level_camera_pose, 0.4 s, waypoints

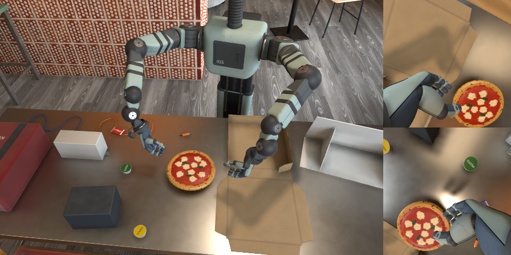R -157 888 756, 84 42 -33, -40 91 15, 36, tips 13 15 105, 18 64 105, 3 64 105, -10 64 102. L 111 885 652, -85 42 32, -39 -91 16, 36, tips 13 -15 104, 18 -64 105, 3 -64 106, -10 -64 102. Base. Camera 1016, -3 71 71, 100 4 0
R461722439584542467460591515036t500500500i500500500m500500500r500500500 L528721413415542532461409516036t500500500i500500500m500500500r500500500 B500500500

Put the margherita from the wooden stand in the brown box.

R462741443584542467460591515036 L520739421415542532461409516036m500501499
